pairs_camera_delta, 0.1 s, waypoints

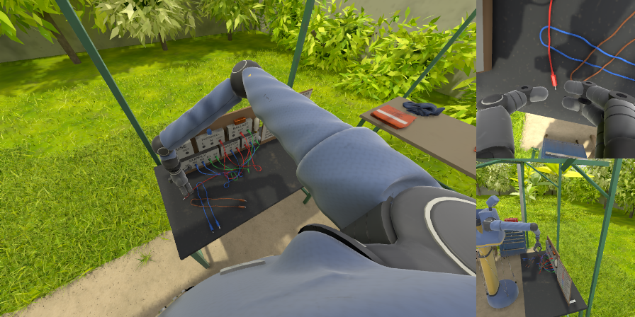R -315 183 935, 0 66 75, 66 56 -49, 25, tips 0 -24 159, 15 23 160, -15 22 160. Base. Head -23 49. Camera 913, 0 -66 -76

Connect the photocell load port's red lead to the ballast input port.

position x=-7 y=+23 z=+19 rotation rx=+0.5 ry=-5.8 rz=-6.3 grip=-1 thumb thumb_x=+0 thumb_y=+0 thumb_z=+0 index index_x=+0 index_y=+0 index_z=+0 middle middle_x=+0 middle_y=+0 middle_z=+0 | base forward=+0 left=+0 turn_left=+0.1 | head pan=+0.6 tilt=+0.0
